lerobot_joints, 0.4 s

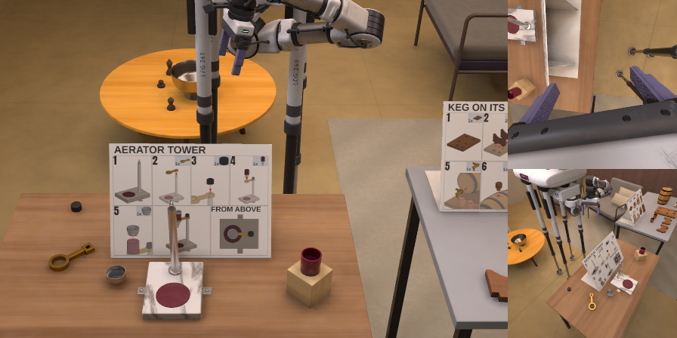R joints -76 101 39 137 46 99 -10, 471 -23 429, 12 -21 -97, -91 -41 -2, 110. Torso joints 670. Base. Camera 2168 177 1314, -81 -6 -59, -9 100 2
{"j1.pos": -75.7, "j2.pos": 100.7, "j3.pos": 39.1, "j4.pos": 137.4, "j5.pos": 46.0, "j6.pos": 98.8, "j7.pos": -10.0, "grip.pos": 100, "t1.pos": 670.4, "forward.pos": 0.0, "left.pos": 0.0, "turn_left.pos": 0.0}

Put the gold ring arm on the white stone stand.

{"j1.pos": -76.0, "j2.pos": 100.6, "j3.pos": 38.5, "j4.pos": 137.5, "j5.pos": 45.6, "j6.pos": 99.0, "j7.pos": -10.0, "grip.pos": 100, "t1.pos": 670.4, "forward.pos": 59.3, "left.pos": -29.9, "turn_left.pos": -4.1}
